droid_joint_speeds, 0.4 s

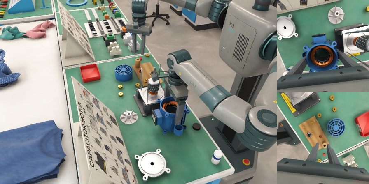R joints 98 56 -90 120 97 -93 11, 517 -287 948, 0 0 -100, 79 -61 0, 35. L joints 86 40 -81 119 91 -97 -103, 518 165 913, -1 0 -100, -4 -100 0, 114. Torso joints 634. Base. Camera 878 769 1621, -24 -71 -66, -95 32 0

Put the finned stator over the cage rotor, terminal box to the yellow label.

[0.00, 0.00, 0.00, 0.00, 0.00, 0.00, 0.00, 0.73, 0.01, 0.00, 0.00, 0.00, 0.01, -0.01, 0.00, 0.19, 0.000, 0.000, 0.000, 0.000]
